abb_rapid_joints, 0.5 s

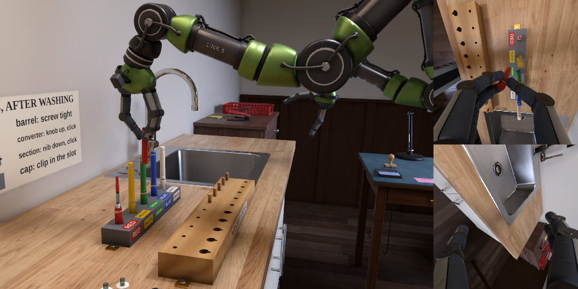R joints 20 -22 137 0 -109 2, 393 -338 201, 67 -27 -70, 64 -26 72, 126, tips 0 -75 146, 12 74 147, -12 74 147. L joints 8 34 76 8 -79 167, 690 295 223, -14 1 -99, 98 -11 -14, 2, tips 0 9 145, 12 -11 146, -12 -9 147. Torso joints 830. Base. Camera 306 1034 365, 27 -94 -20, -96 -28 2
T_ROB_R: MoveAbsJ [20.3,-22.2,136.7,0.1,-108.6,1.9], vmax, fine, tool0;
T_ROB_R: g_MoveTo 126.1;
T_ROB_R: Set_thumb [0.0,-74.9,145.6];
T_ROB_R: Set_index [11.5,73.7,146.7];
T_ROB_R: Set_middle [-11.5,73.7,146.7];
T_ROB_L: MoveAbsJ [7.8,33.9,76.4,7.6,-79.4,166.7], vmax, fine, tool0;
T_ROB_L: g_MoveTo 2.3;
T_ROB_L: Set_thumb [0.0,9.3,144.9];
T_ROB_L: Set_index [11.5,-10.8,146.2];
T_ROB_L: Set_middle [-11.5,-9.3,146.5];
Set_torso [829.9];
Set_base [0.0,0.0,0.0];

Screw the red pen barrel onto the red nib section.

T_ROB_R: MoveAbsJ [20.4,-22.2,136.7,0.1,-108.6,1.8], vmax, fine, tool0;
T_ROB_R: Set_index [11.5,73.6,146.8];
T_ROB_R: Set_middle [-11.5,73.6,146.8];
T_ROB_L: MoveAbsJ [12.9,39.9,66.5,8.2,-74.9,165.1], vmax, fine, tool0;
T_ROB_L: g_MoveTo 0.0;
T_ROB_L: Set_thumb [0.0,3.4,142.0];
T_ROB_L: Set_index [11.5,-6.0,144.5];
T_ROB_L: Set_middle [-11.5,-3.9,144.1];
Set_base [0.1,-0.1,0.0];
